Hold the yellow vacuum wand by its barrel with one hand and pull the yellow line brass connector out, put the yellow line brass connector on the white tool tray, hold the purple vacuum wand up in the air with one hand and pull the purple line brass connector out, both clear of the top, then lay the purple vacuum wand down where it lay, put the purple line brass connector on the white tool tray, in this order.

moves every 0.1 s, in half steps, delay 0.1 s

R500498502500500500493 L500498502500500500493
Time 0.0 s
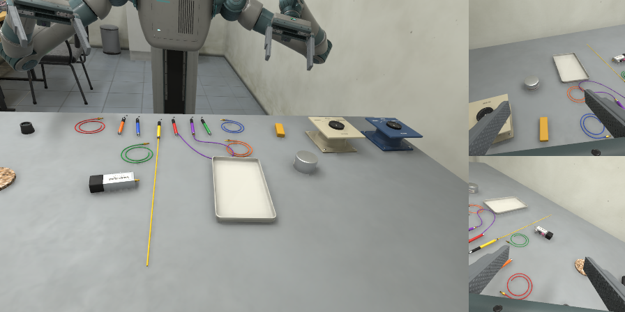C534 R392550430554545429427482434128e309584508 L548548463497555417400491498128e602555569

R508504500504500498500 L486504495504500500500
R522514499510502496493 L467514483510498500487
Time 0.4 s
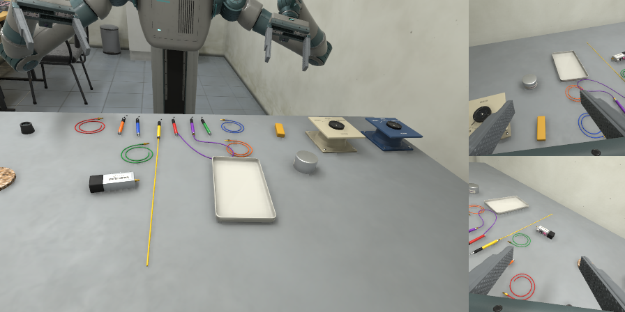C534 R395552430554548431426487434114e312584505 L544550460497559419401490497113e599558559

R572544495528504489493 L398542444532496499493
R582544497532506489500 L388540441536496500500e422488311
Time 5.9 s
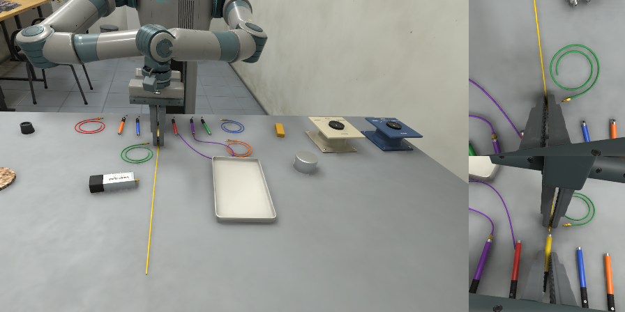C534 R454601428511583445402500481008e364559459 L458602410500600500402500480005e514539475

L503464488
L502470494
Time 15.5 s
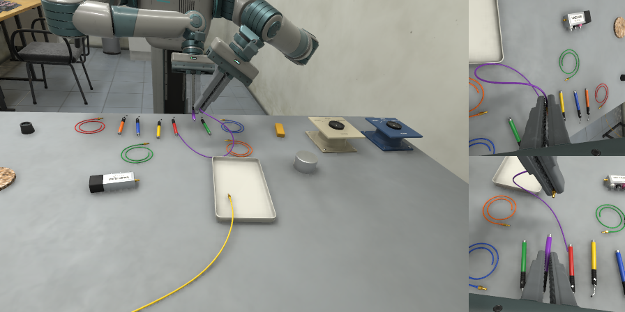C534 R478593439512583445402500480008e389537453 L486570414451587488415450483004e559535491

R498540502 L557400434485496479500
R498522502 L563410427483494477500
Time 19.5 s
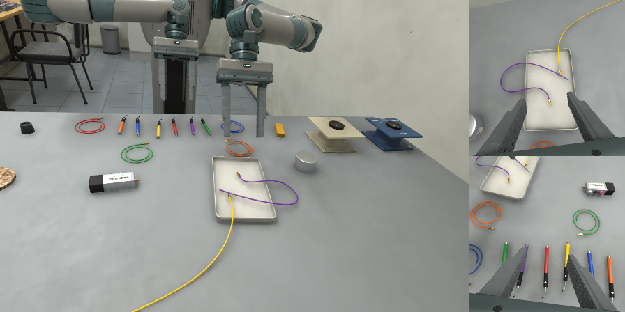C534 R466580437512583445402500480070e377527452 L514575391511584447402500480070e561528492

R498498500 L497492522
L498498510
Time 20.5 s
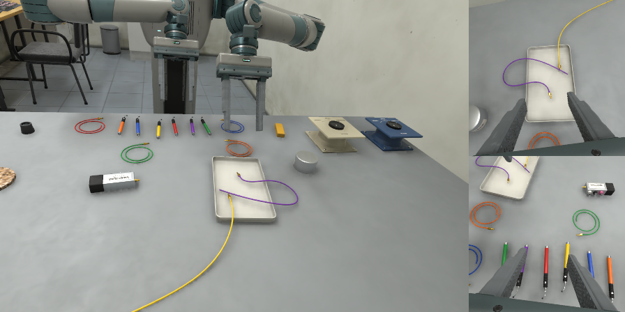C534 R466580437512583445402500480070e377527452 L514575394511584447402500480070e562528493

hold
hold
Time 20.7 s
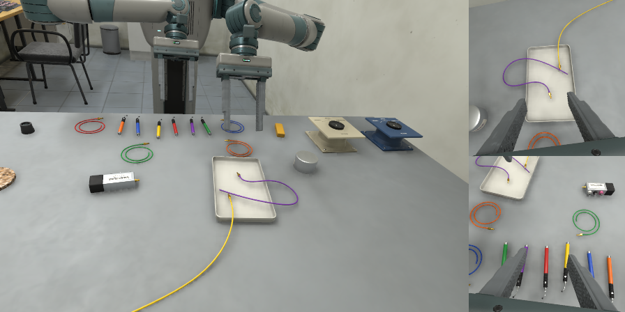C534 R466580437512583445402500480070e377527452 L514575393511584447402500480070e562528493

hold
hold
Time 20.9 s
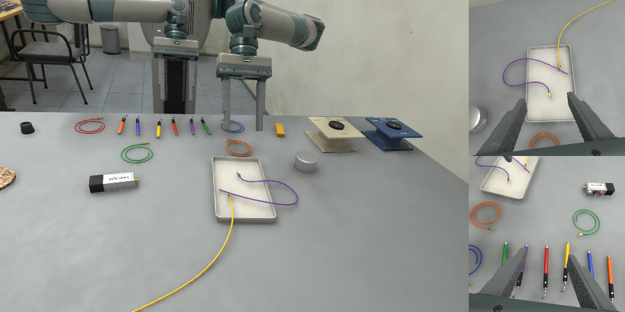C534 R466580437512583445402500480070e377527452 L514575393511584447402500480070e562528493

hold
hold
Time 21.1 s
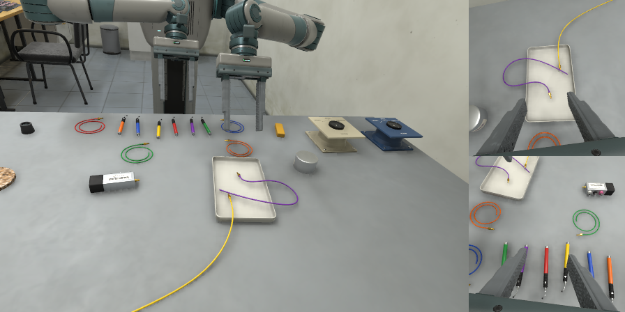C534 R466580437512583445402500480070e377527452 L514575393511584447402500480070e562528493

hold
hold
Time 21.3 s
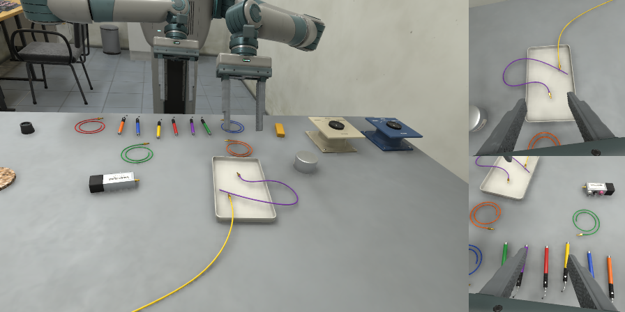C534 R466580437512583445402500480070e377527452 L514575393511584447402500480070e562528493

done
